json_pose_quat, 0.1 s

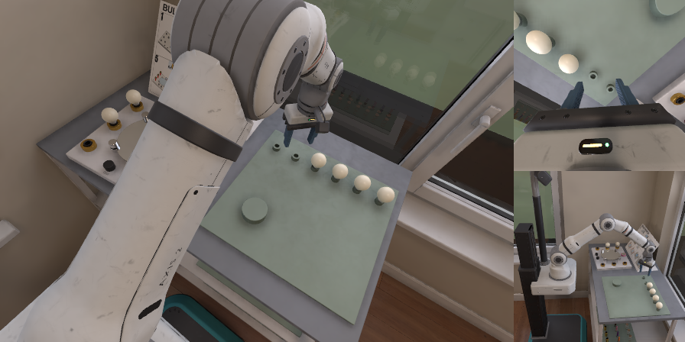R 698 33 122, 0 0 -100, -74 67 0, 61. Base. Camera 205 -106 671, 50 26 -82, 56 -82 8
{"arm": {"position": [0.698, 0.033, 0.122], "rotation": [0.003, -0.405, 0.914, 0.001], "gripper": 0.061}, "base": [0.000, 0.000, 0.000]}

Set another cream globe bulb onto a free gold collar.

{"arm": {"position": [0.718, -0.011, 0.116], "rotation": [0.001, -0.476, 0.880, -0.002]}}
